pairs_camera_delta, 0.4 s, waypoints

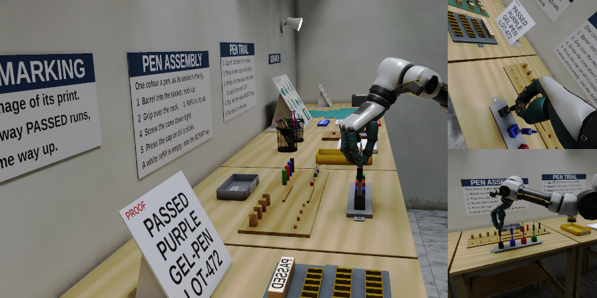R 324 26 1110, 5 98 19, -96 10 -26, 2, tips 15 37 124, 24 53 125, 6 53 125, -10 42 56, -22 42 51. Base. Camera 394, -5 -98 -20

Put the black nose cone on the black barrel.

position x=+0 y=+1 z=-1 rotation rx=+2.9 ry=+47.7 rz=+9.6 grip=-2 thumb thumb_x=+2 thumb_y=+10 thumb_z=-3 index index_x=-1 index_y=-6 index_z=-2 middle middle_x=+0 middle_y=-4 middle_z=-3 ring ring_x=+0 ring_y=-1 ring_z=+1 little little_x=+1 little_y=-1 little_z=+1 | base forward=+0 left=+0 turn_left=+0.0
